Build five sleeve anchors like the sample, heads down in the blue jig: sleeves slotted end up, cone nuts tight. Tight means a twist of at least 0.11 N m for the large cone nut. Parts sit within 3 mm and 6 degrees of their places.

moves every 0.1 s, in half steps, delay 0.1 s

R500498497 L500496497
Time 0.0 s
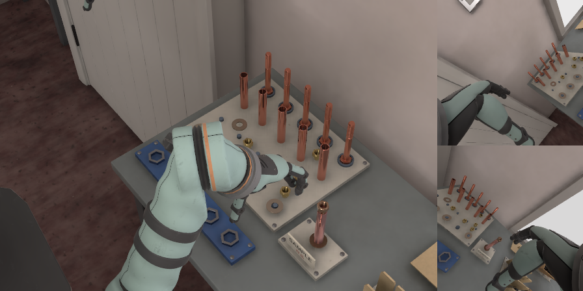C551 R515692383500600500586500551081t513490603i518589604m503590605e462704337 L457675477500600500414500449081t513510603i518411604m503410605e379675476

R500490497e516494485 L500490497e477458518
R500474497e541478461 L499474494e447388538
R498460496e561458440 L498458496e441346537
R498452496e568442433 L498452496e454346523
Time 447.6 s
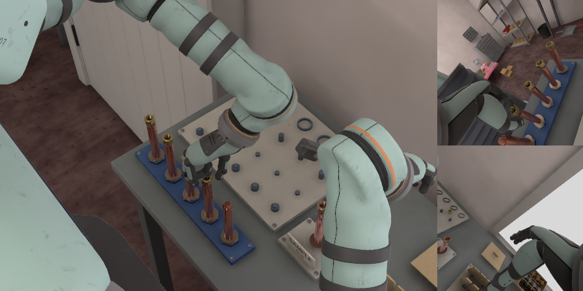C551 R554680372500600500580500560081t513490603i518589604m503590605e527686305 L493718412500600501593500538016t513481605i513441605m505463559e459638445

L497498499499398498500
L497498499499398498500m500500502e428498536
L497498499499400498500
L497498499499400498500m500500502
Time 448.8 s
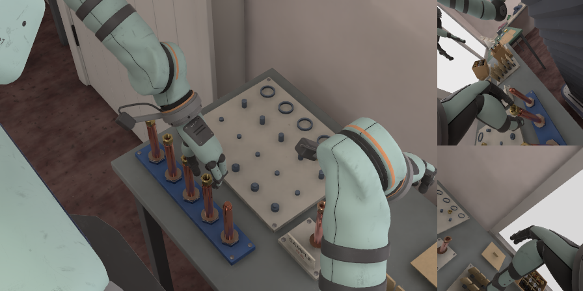C551 R554680373500600500580500560081t513490603i518589604m503590605e527686305 L492718412499600500422499563016t513481605i513441605m505463563e427629459

L498498501502404499500
L502496503503396496500
L504496503503394496500
L502496499503396498500
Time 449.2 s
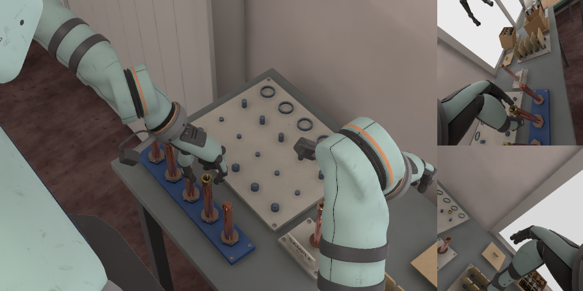C551 R554680373500600500580500560081t513490603i518589604m503590605e527686305 L492718412499600499400499502016t513481605i513441605m505463563e413651455

L501496497502396499500
L501498497502396499500
L498498497503404501500
L498498497504424503500
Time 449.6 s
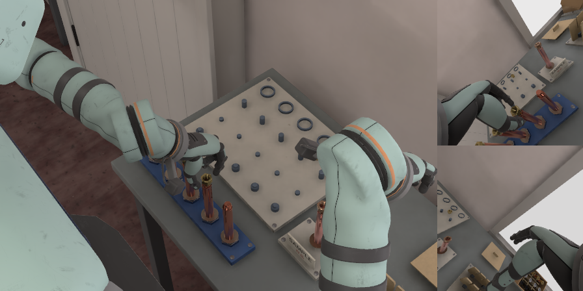C551 R554680373500600500580500560081t513490603i518589604m503590605e527686305 L493718413501600499428500430016t513481605i513441605m505463563e415674442

L496498497504444503500e518568414
L496498497503466501500
L498500497501484502500
L498500497501494502500
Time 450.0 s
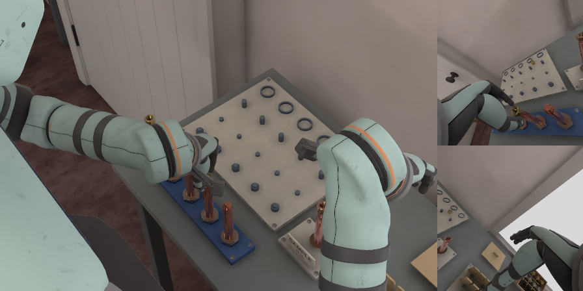C551 R554680372500600500580500560081t513490603i518589604m503590605e527686305 L493717413501600500465500406016t513481605i513441605m505463563e419689424

L499498498
hold
hold
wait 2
L501496497
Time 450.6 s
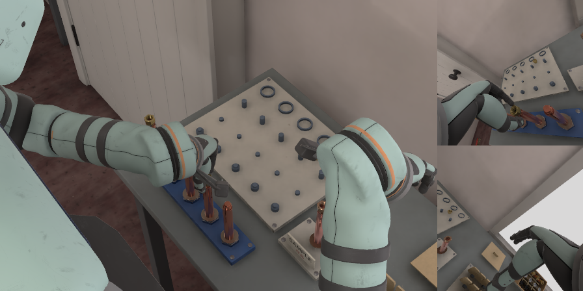C551 R554680372500600500580500560081t513490603i518589604m503590605e527686305 L493718412500600500468500405016t513481605i513441605m505463563e419690422

hold
hold
Lt500498500i500501500
L499498498500502500500t500494500i500505500
hold
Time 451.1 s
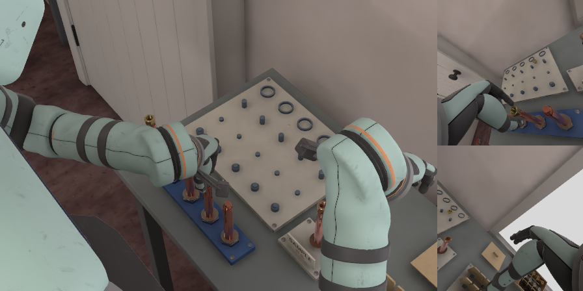C551 R554680372500600500580500560081t513490603i518589604m503590605e527686305 L493718412500600500468500405015t513480605i513441605m505463563e420690421

L499498498500504500500t500494500i500505500
Lt500494500i500505500
L497496499499504498500t500495500i500505500
L497496499499508498500t500499500i500502500
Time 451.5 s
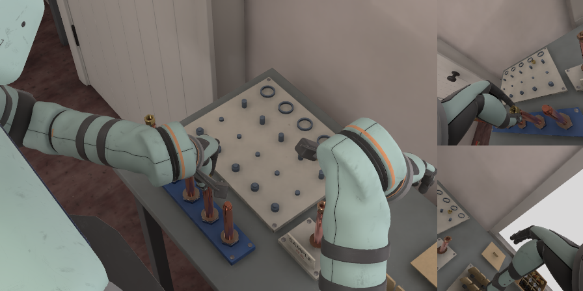C551 R554680373500600500580500560081t513490603i518589604m503590605e527686305 L493718412500600500465500406006t513474605i513447606m505463563e420690423

L497498499500516500500t500495498i501505498m500500499
L499498498500536500500t500491497i501508497m500500497
L500498500500560500500t501488496i502511496e492422592
L500498500500584500500m500500497
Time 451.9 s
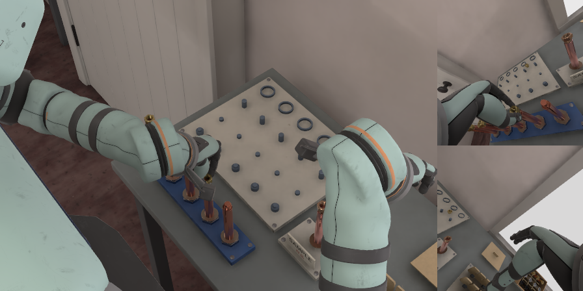C551 R554680372500600500580500560081t513490603i518589604m503590605e527686305 L493718412500600500447500415005t513473605i513448605m506463561e418684431

L497496499500600500500m500500497
L497496499498608501500e472382577
L499498498498610501500t500489497m500500497
L499498498498612501500
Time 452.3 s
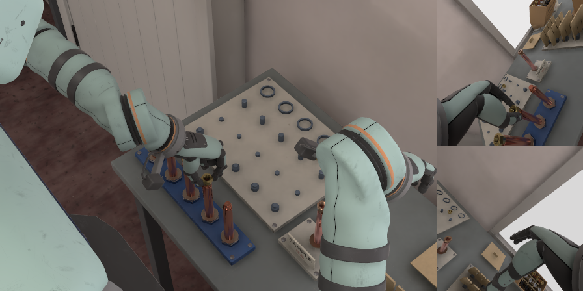C551 R554680373500600500580500560081t513490603i518589604m503590605e527686305 L493718412499600501403500474004t514472604i513448605m506463558e414661450

L498496497498608501500
L500496500497588499500m500500498e545404527
L502496499497568499500
L500496496497558499500
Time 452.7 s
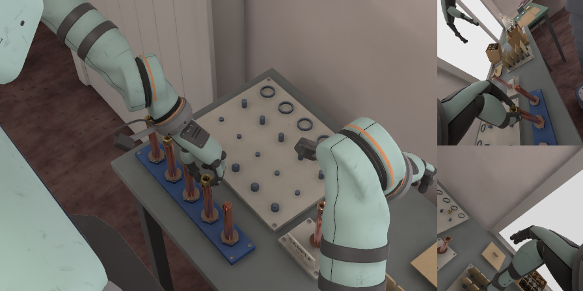C551 R554680373500600500580500560081t513490603i518589604m503590605e527686305 L493718412500600501411500545004t514472605i513448605m506463556e418640458

L498498497498554501500m500500498
L502498503503544501500
L505496504504536500500
L500496496500536500500
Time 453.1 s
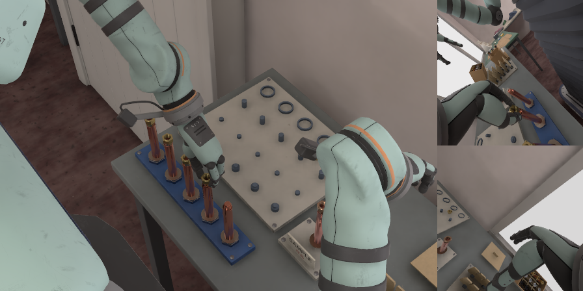C551 R554680373500600500580500560081t513490603i518589604m503590605e527686305 L493718413500600501433500574004t514473605i513448605m506463554e434623458

L496496497498536501500
L497498499500534500500
L499498498500534500500
L501498497500556500500
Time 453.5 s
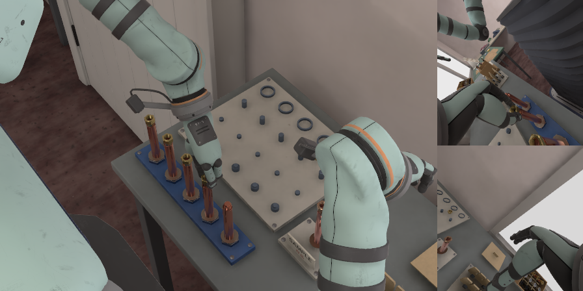C551 R554680373500600500580500560081t513490603i518589604m503590605e527686305 L493718412500600500455500589004t513472605i513448605m506463553e431630458

L500498496500586500500e549526484
L500498496500604500500
L501498497500610500500
L499498498503610501500e585508464
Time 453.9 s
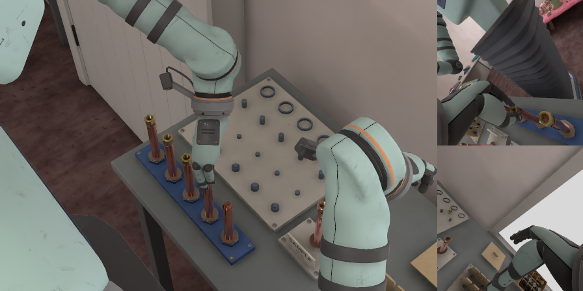C551 R554680373500600500580500560081t513490603i518589604m503590605e527686305 L493718412501600499519501598004t514472605i513448605m506463553e440636455

L499498498503610501500
L499498498503610501500
L499498498504610500500e568496457
L499498498504610500500
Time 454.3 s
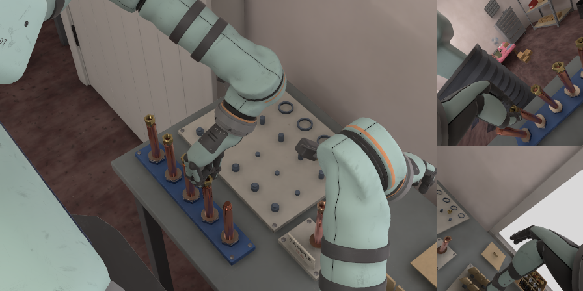C551 R554680373500600500580500560081t513490603i518589604m503590605e527686305 L493718412500600499585500552004t514472605i513448605m506463553e456637447

L499498498503608501500
L497498499502608499500
L498498501503610498500
L498498501503610498500
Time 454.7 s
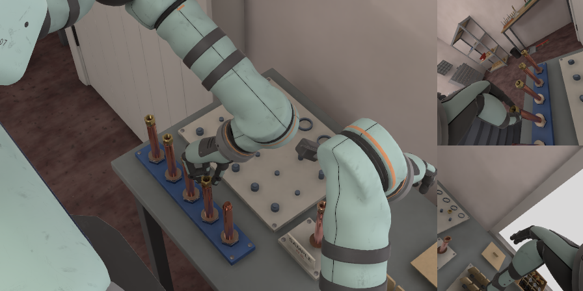C551 R554680372500600500580500560081t513490603i518589604m503590605e527686305 L493718412500600499596500473004t514472605i513448605m506463553e465637441

L500498500502608499500
L499498498502576499500
L497498499502532499500
hold
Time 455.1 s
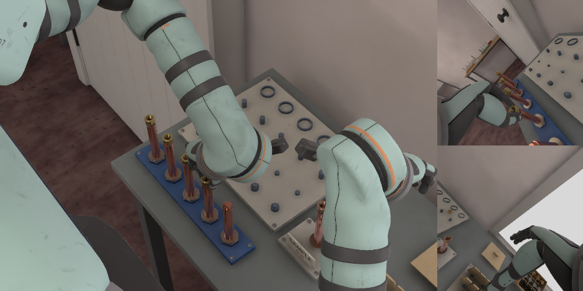C551 R554680372500600500580500560081t513490603i518589604m503590605e527686305 L493718412500600500560500420004t513472605i513448605m506463553e466638439

hold
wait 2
Lt499489496m500499499
L497498499
hold
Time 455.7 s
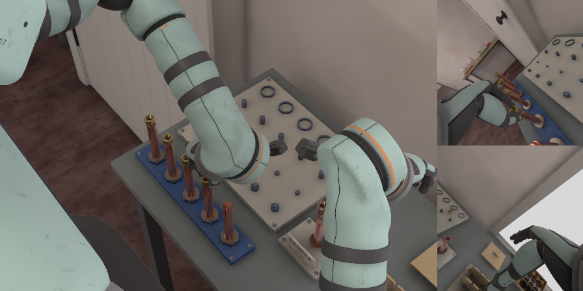C551 R554680372500600500580500560081t513490603i518589604m503590605e527686305 L493718412500600500559500420005t513472605i513448605m506463553e466638440

hold
L497498499500498500500t500493498i501507498
L497498499500494500500t500498500i500502500
L499498498500486500500t500501500i500499500
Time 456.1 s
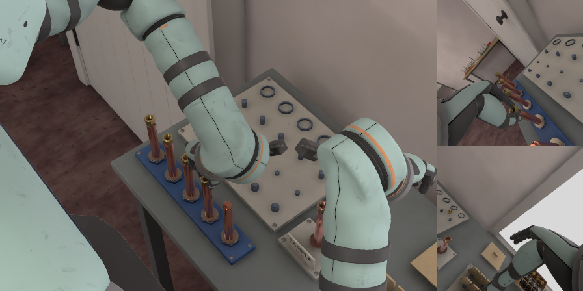C551 R554680372500600500580500560081t513490603i518589604m503590605e527686305 L493718412500600500560500420005t513473604i513448605m506462552e466638440

L499498498500474500500t500501500i500498500
L498498501500452500500t500502500i500498500
L498498501500432500500t500502500i500498500
L497496499500414500500t501507500i500495500m500501503
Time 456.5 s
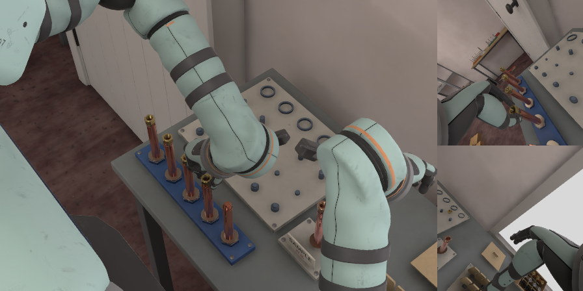C551 R554680372500600500580500560081t513490603i518589604m503590605e527686305 L493719412500600500576500435008t512475605i513446605m506462552e467637439

L499496498500404500500t501506500i500495500m500501506
L499496498499400498500m500502506
L497498499499398498500t500501500i500499500m500501506
L496498500500398500500m499500505
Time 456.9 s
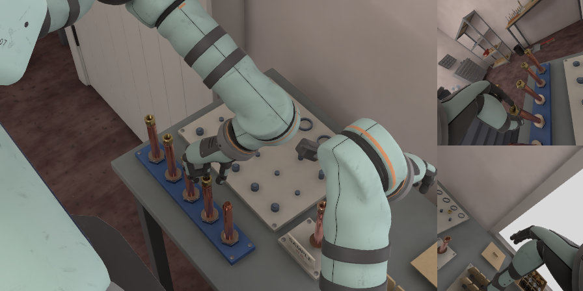C551 R554680372500600500580500560081t513490603i518589604m503590605e527686305 L493718412500600500600500500016t513480605i513441605m506463557e464637441

L498496501500400500500
L497496499499400498500e446500535
L497498499499400498500m500500501
L497498499497400499500
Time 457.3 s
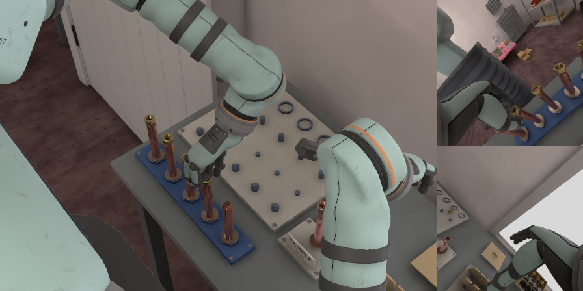C551 R554680373500600500580500560081t513490603i518589604m503590605e527686305 L493718412500600501571499570016t513480605i513441605m505464562e454637448

L497498499499400498500e429494533
L497498499500398500500
L497498499499398498500
L496496497499400498500e442472519
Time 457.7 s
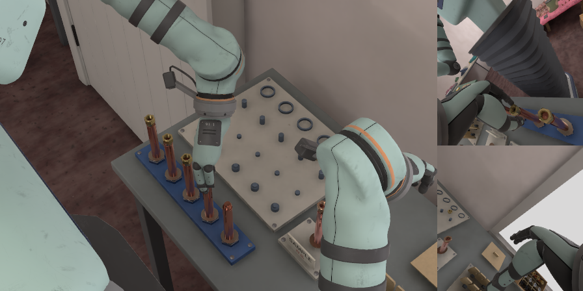C551 R554680373500600500580500560081t513490603i518589604m503590605e527686305 L493718413499600501501499600015t513480605i513441605m505464562e439635456

L498498497501406497500
L500496496501428497500
L500496496499452498500
L499496494498464501500e517470497
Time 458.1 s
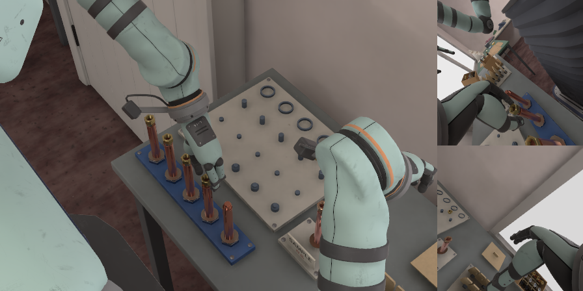C551 R554680373500600500580500560081t513490603i518589604m503590605e527686305 L493718413500600501438499579015t513480605i513441605m505464562e432627458

L498496492498468501500
L497496495499468498500
L497498499499462498500
L497498499500438500500
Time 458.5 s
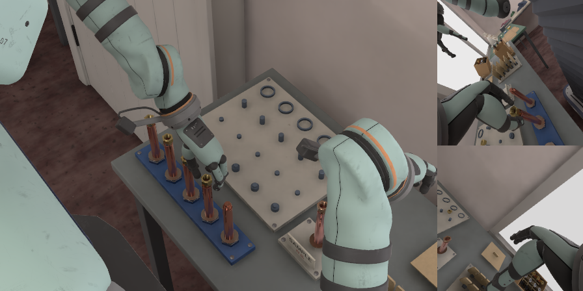C551 R555680372500600500580500560081t513490603i518589604m503590605e527686305 L493718412500600500420500560015t513480605i513441605m505464562e428629459

L499498498503412501500
L501496502502398499500
L503496501501394497500e479598463
L503498496502396499500
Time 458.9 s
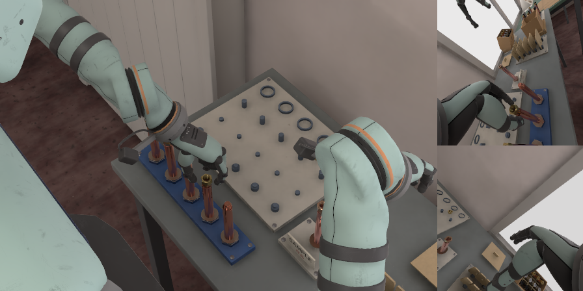C551 R554680373500600500580500560081t513490603i518589604m503590605e527686305 L492718412499600499400499505015t513480605i513441605m505464562e413649455

L501498497502398499500
L500498496502398499500
L499498494503400501500e534610410
L499496494503418501500
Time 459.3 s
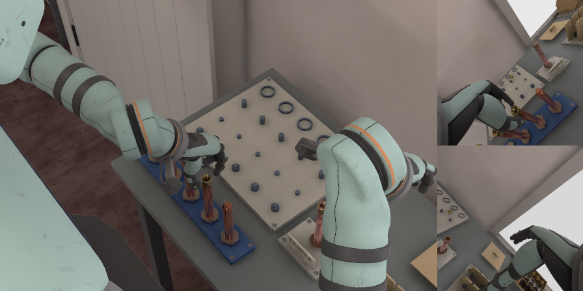C551 R554680373500600500580500560081t513490603i518589604m503590605e527686305 L493718413500600499426499433015t513480605i513441605m505464562e416671444

L499498494503442501500
L499500494501464502500
L499500494501480502500
Le501518474
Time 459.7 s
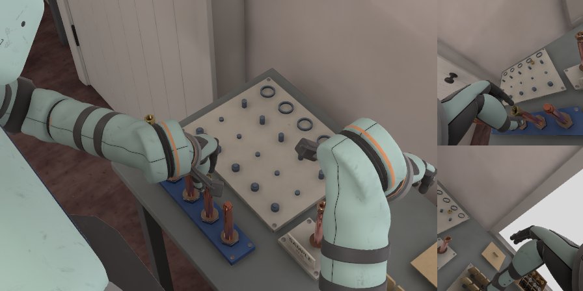C551 R554680372500600500580500560081t513490603i518589604m503590605e527686305 L493718413500600499465500406015t513480605i513441605m505464562e419687426

hold
L499498498
hold
hold
hold
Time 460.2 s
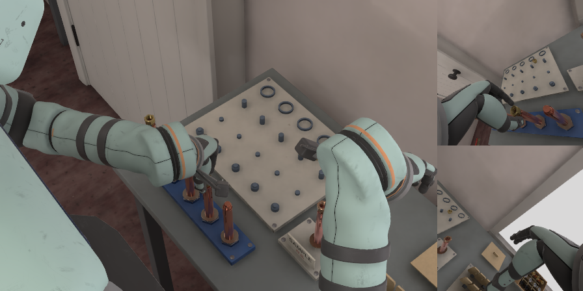C551 R554680373500600500580500560081t513490603i518589604m503590605e527686305 L493718412500600500468500405015t513480605i513441605m505464562e419690423

hold
L501496497
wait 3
Lt500494500i500505500
L496498497500502500500
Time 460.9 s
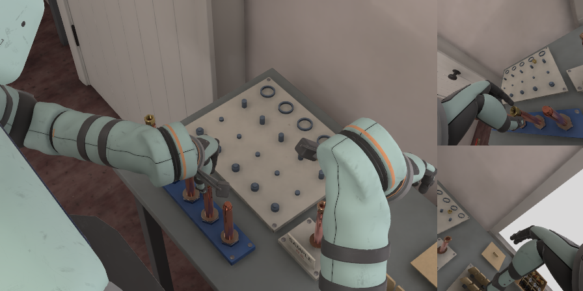C551 R554680373500600500580500560081t513490603i518589604m503590605e527686305 L493718412500600500468500405015t513480605i513441605m505464562e420690422

Li500505500
L499498498500502500500t500495500i500505500
L499498498500504500500t500495500i500505500
L499498498500504500500i500505500
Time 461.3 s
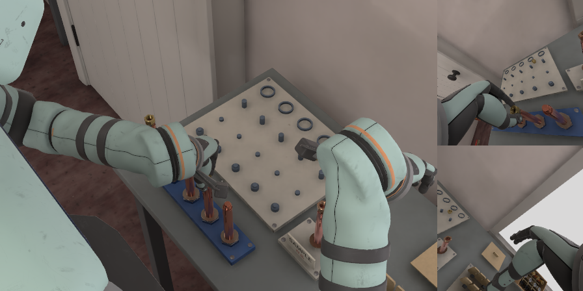C551 R554680373500600500580500560081t513490603i518589604m503590605e527686305 L493718412500600500467500406007t513475605i513446605m505464562e420689423

L497498499500508500500t500497499i500503499
L497498499500516500500t500493497i501507497m500500498
L500498500500536500500t501489496i502511496m500500497
L500498500500560500500e492422592
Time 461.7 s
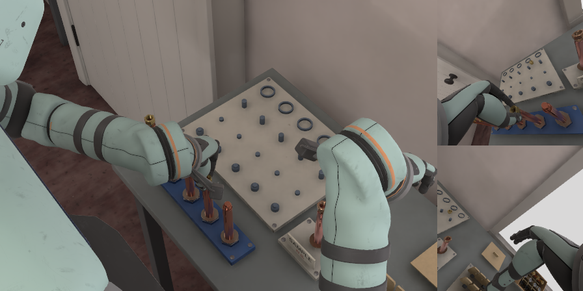C551 R554680372500600500580500560081t513490603i518589604m503590605e527686305 L493718412500600500460500408005t513473605i513447606m505464562e419687427

L499498498499582498500m500500497
L497498499498600501500t500490497m500500497
L497496499498610501500e473380579
L499496498498612501500m500500497
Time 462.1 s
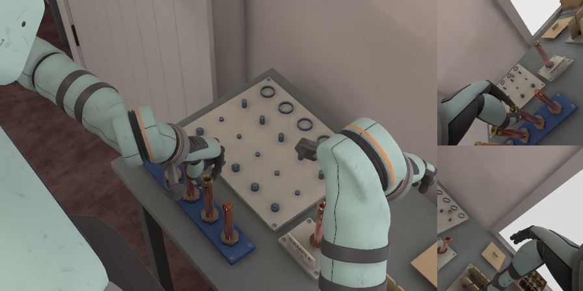C551 R554680373500600500580500560081t513490603i518589604m503590605e527686305 L493718412500600501416500446004t514472604i513448605m505464558e415667446

L499498498498612501500
L499498498497606499500e528394534
L499496498497586499500m500500498
L502496499497564499500
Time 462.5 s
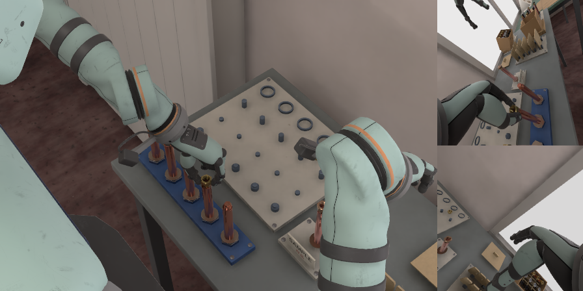C551 R554680373500600500580500560081t513490603i518589604m503590605e527686305 L492719412500600501403499526004t513472604i513448605m505463556e416644457

L501498497498556501500
L498498497498554501500m500499498e597408494
L501498502502546499500e558452493
L504498503503538501500
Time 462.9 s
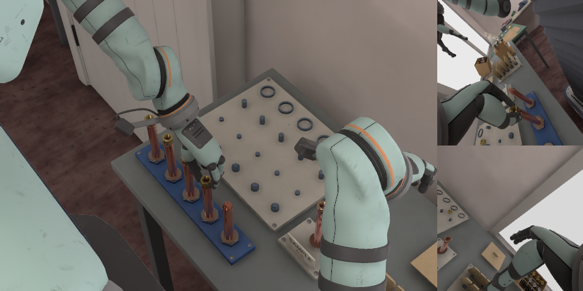C551 R554680373500600500580500560081t513490603i518589604m503590605e527686305 L492719412500600499425500566004t513472604i513448605m505463554e431626458

L498496497501538502500
L496498497500538500500
L499498498499538498500
L501496497500542500500
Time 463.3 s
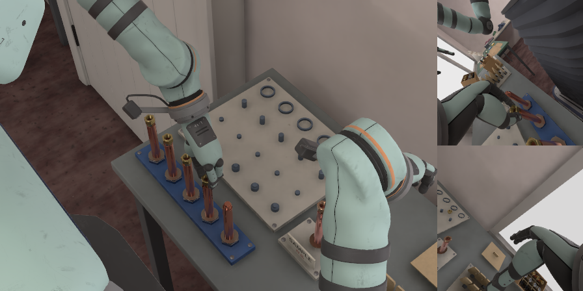C551 R554680373500600500580500560081t513490603i518589604m503590605e527686305 L493718412500600501446499584005t513473604i513448605m505462553e431629458

L500498496501568502500
L500498496500594500500
L501498497500606500500e573518475
L501498497501608502500
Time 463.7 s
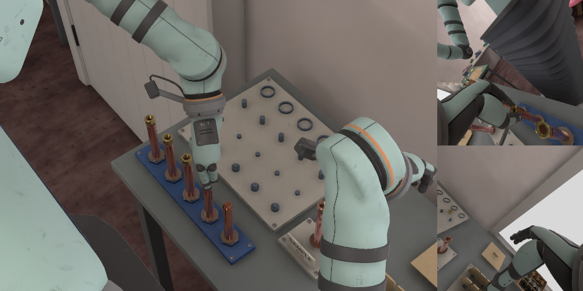C551 R554680373500600500580500560081t513490603i518589604m503590605e527686305 L493718412500600500494500600005t513473604i513448605m505462553e436636456

L501498497501610502500
L499498498502610499500
L499498498502610499500e575494458
L499498498504610500500
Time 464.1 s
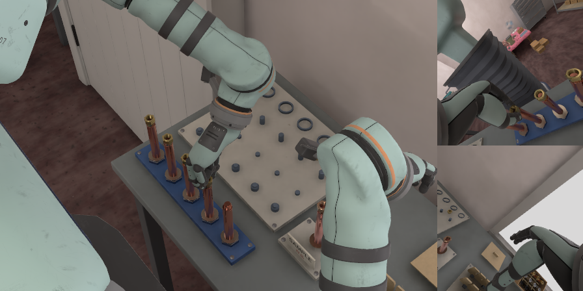C551 R554680373500600500580500560081t513490603i518589604m503590605e527686305 L493719412501600499569501572005t513473604i513448605m505462553e453638449

L499498498504610500500
L499498498504610500500
L497498499503610501500
L498498501502610499500
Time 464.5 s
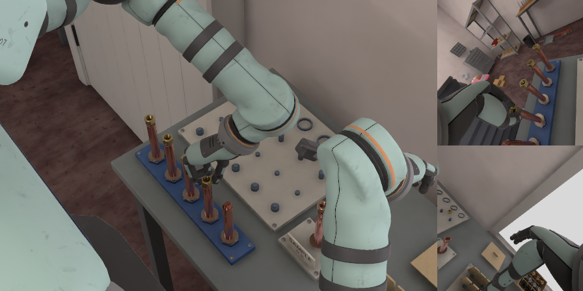C551 R554680372500600500580500560081t513490603i518589604m503590605e527686305 L493719412500600499600500497005t513473604i513448605m505462553e464637441

L500498500502610499500
L499498498503602498500
L499498498501562497500
L497498499501520497500
